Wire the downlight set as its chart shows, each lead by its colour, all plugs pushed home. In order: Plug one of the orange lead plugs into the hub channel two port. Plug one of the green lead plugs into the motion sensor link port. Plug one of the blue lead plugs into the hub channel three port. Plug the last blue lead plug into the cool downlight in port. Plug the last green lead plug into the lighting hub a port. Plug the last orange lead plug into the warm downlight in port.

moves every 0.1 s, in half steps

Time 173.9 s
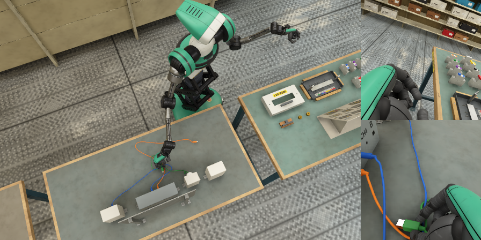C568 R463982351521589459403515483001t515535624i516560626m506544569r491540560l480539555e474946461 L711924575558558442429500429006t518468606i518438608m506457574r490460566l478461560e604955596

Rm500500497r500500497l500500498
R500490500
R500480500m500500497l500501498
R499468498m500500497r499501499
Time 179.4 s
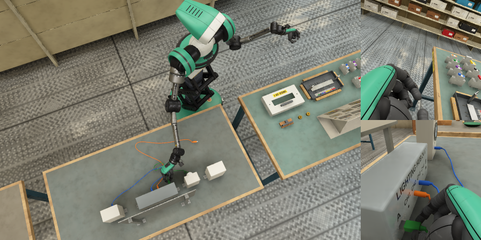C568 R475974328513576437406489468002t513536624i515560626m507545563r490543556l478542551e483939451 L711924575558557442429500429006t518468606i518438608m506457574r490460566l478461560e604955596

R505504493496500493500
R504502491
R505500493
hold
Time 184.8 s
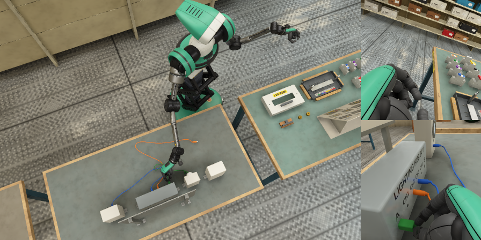C568 R476974328514575436405491469000t513542624i516557626m507545563r490543556l478542551e481940452 L711924575558558442429500429006t518468606i518438608m506457574r490460566l478461560e604955596

Rt503499499i501497498m500497504r500497504l501497503
Rt502491500i500504499m500499509r500498508l501498507
Rt502490500i499505499r500499507
Rt501491500i499505500m500501505l500500504
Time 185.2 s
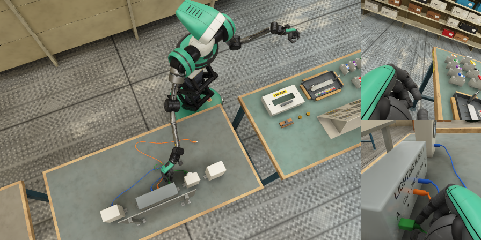C568 R476974328515575436406491468004t515533624i516561625m507543572r490540564l479539558e481941452 L711924575558558442430500429006t518468606i518438608m506457574r490460566l478461560e604955596

R502496499t500496500r500500502
R499482507m500500502l500500501
R496466518t500501501r500500501
R486456537i500499500
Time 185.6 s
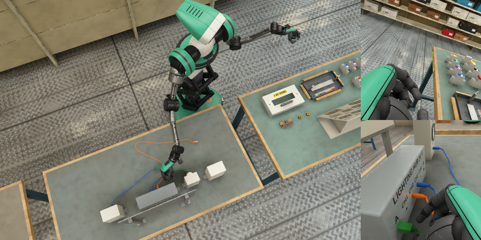C568 R475970331515575435406491468007t515531625i515563625m507544574r490540566l478539559e480942454 L711924575558558442429500429006t518468606i518438608m506457574r490460566l478461560e604955596

R477452551t500501500
R472450558
R473454555
R483472536e471510527
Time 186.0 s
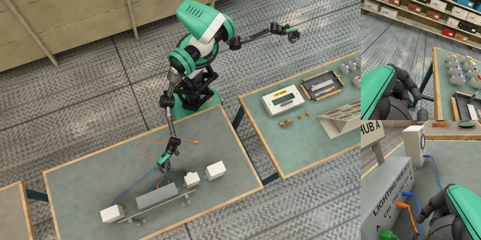C568 R470960342515575435406491468006t515532624i515562625m507544574r490540566l478539559e472946463 L711924575558558442429500429006t518468606i518438608m506457574r490460566l478461560e604955596

R494490514
hold
hold
hold
Rt500495501i500506502
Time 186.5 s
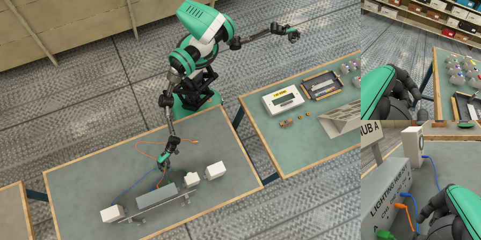C568 R470960343515575435406491468006t515532624i515562625m507544574r490540566l478539559e470947464 L711924575558558442429500429006t518468606i518438608m506457574r490460566l478461560e604956596

Rt500482503i499520503
Rt500467501i499534500
Rt500464498i500534497
Rt500473496i501523496
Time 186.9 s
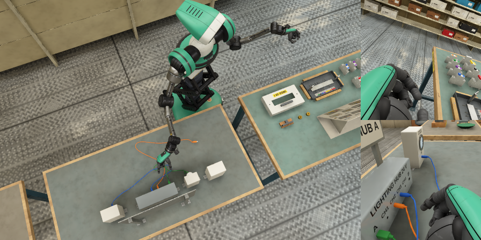C568 R470960343515575435406491468053t515501626i514595626m507544574r490540566l478539559e470947464 L711924575558558442429500429006t518468606i518438608m506457574r490460566l478461560e604956596

hold
hold
hold
R513496520503486501500t500502501i500497501
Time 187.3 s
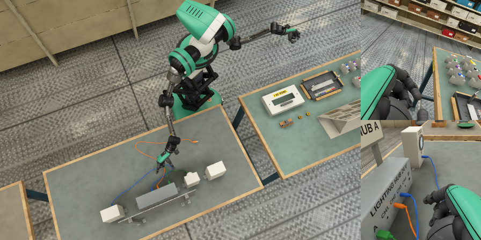C568 R470960343515575435406491468071t515488623i515604624m507544574r490540566l478539559e470947464 L711924575558558442429500429006t518468606i518438608m506457574r490460566l478461560e604956596

R526492541506472499500t500508501i499492501
R532490553507464501500t500511501i499488501
R534490552508462503500t500513501i500491500
R536496551508462503500i500495498e461500541
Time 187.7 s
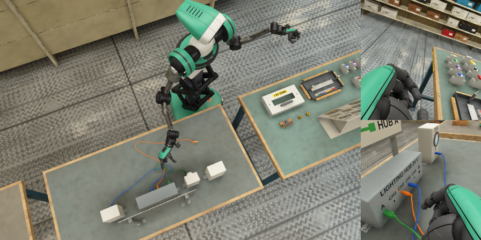C568 R476958352528578444415492448054t515499626i515591626m507544574r490540566l478539559e464949472 L711924575558558442429500429006t518468606i518438608m506457574r490460566l478461560e604956596

R536498551508464503500t500505499i500493490
R536500551508464503500t500501497i501489483
R536502551508462503500t500505493i501490484
R536504551508462503500t501510485i502491491
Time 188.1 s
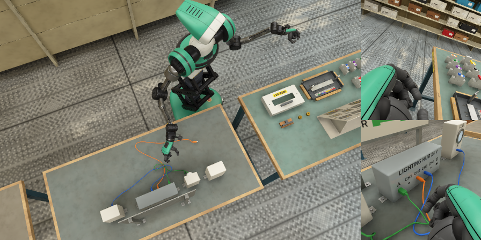C568 R484959363539581457431494428040t515506623i516578610m507544574r490540566l478539559e457949480 L711924575558558442429500429006t518468606i518438608m506457574r490460566l478461560e604955596

R536508551509462504500t501510484i502490498
R535512549507464505500t501510489i501495500
R535516549507464505500t500510495i500495500e469488527
R538522550506462503500t501511499i500496500e469486527
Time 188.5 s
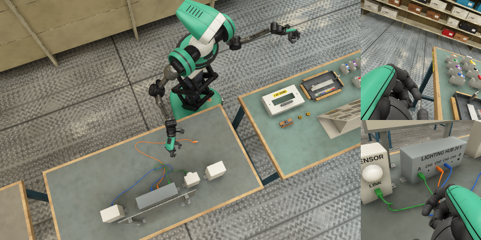C568 R492961374545585472452496412022t517519607i517570608m507544574r490540566l478539559e452947486 L711924575558558442429500429006t518468606i518438608m506457574r490460566l478461560e604955596

R538526550507462505500t500501499i500497499
R538530550505464506500t500505498i501491497m500500497r500500498l500500499
R538534550505464506500t500499500i500499500m499500500r500500501l500500501
R538540550504464507500t501502500r500500501
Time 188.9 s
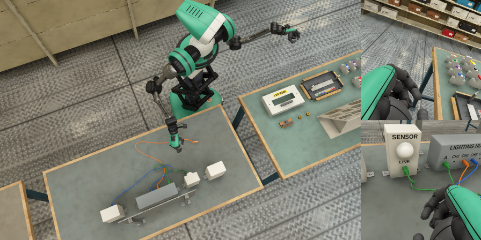C568 R500967385546588487477498403012t517526606i518563606m506544573r490540565l478539559e447945491 L711924575558558442429500429006t518468606i518438608m506457574r490460566l478461560e604955596

R538546550504462507500t500502500i500499500m500500501r500500501l501500500
R539554552504464507500t500502500i500502500m500500501l501500500
R534554548503466505500
R523536531502478504500
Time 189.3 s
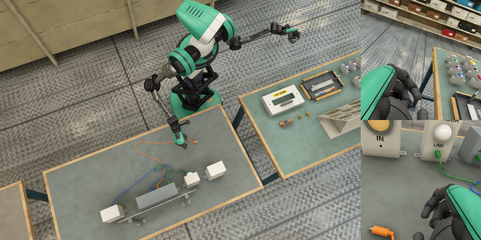C568 R508978396543590500502499400013t517527606i518566607m506543574r490540566l479539560e444943494 L711924575558558442429500429006t518468606i518438608m506457574r490460566l478461560e604955596

hold
R501500502
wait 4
R500498500
hold
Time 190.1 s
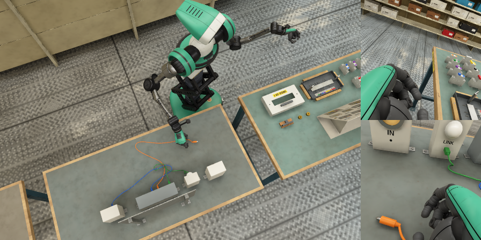C568 R509980398542591502506500400013t517527606i518567607m506543575r490540566l479539560e444943495 L711924575558558442429500429006t518468606i518438608m506457574r490460566l478461560e604955596

hold
hold
R539510502500492500500
R574522504500486500500
R570528504e519510472
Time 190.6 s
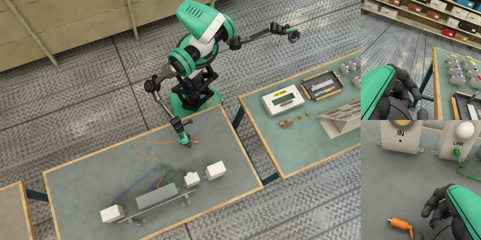C568 R516982398542591505511500401013t517527606i518567607m506543575r490540566l479539560e446944491 L711924575558558442429500429006t518468606i518438608m506457574r490460566l478461560e604955596

R539528505500496500500
R513518502
R503506501
hold
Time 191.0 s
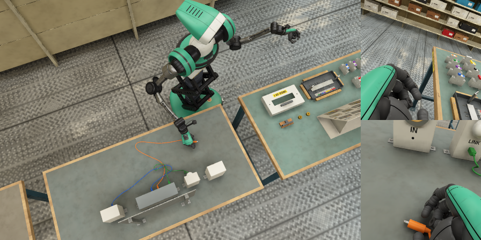C568 R521986399542591505513500401013t517527606i518567607m506543575r490540566l479539560e447945489 L711924575558558442429500429006t518468606i518438608m506457574r490460566l478461560e604955596

hold
R498508501
R498516501t501503500i500498500
R498514501t500505500i500496500
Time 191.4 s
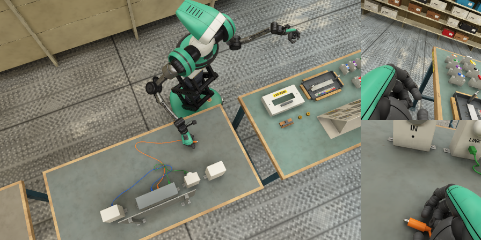C568 R521987399542591505513500401012t517527606i518566607m506543575r490540566l479539560e447945490 L711924575558558442429500429006t518468606i518438608m506457574r490460566l478461560e604955596

Ri500496500
Ri501496500
Ri501496500
Rt500502500i501496500
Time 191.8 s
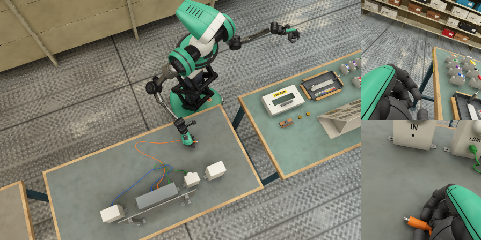C568 R521987399542591505513500401006t518532606i518562607m506543575r490540566l479539560e448945490 L711924575558558442429500429006t518468606i518438608m506457574r490460566l478461560e604955596

Rt500502500i500496500
Rt500503500i500496500
Rt500503500i500496500
Rt500499500i500499500
